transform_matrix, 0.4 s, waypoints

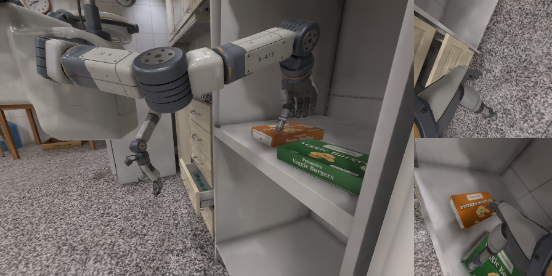R 575 -103 831, -4 4 -100, 56 83 1, 96, tips 15 -29 113, 21 124 112, 4 126 112, -12 126 108, -30 122 87. L 37 200 437, -40 8 -91, -90 14 41, 96, tips 15 12 123, 21 -106 124, 4 -106 125, -13 -107 122, -28 -104 102. Camera 378 -612 959, -4 95 -31, 100 3 -3
right matrix: -0.830 0.556 -0.035 0.575 0.555 0.831 0.038 -0.103 0.051 0.012 -0.999 0.831; gripper: 0.096; thumb: 0.015 -0.029 0.113; index: 0.021 0.124 0.112; middle: 0.004 0.126 0.112; ring: -0.012 0.126 0.108; little: -0.030 0.122 0.087
left matrix: -0.162 -0.901 -0.403 0.037 -0.987 0.141 0.082 0.200 -0.017 0.411 -0.911 0.437; gripper: 0.096; thumb: 0.015 0.012 0.123; index: 0.021 -0.106 0.124; middle: 0.004 -0.106 0.125; ring: -0.013 -0.107 0.122; little: -0.028 -0.104 0.102

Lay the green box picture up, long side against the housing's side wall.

right matrix: -0.672 0.740 -0.032 0.600 0.738 0.673 0.051 -0.160 0.059 0.011 -0.998 0.827; thumb: 0.015 -0.036 0.107; index: 0.021 0.129 0.107; middle: 0.004 0.130 0.108; ring: -0.012 0.131 0.105; little: -0.031 0.125 0.083
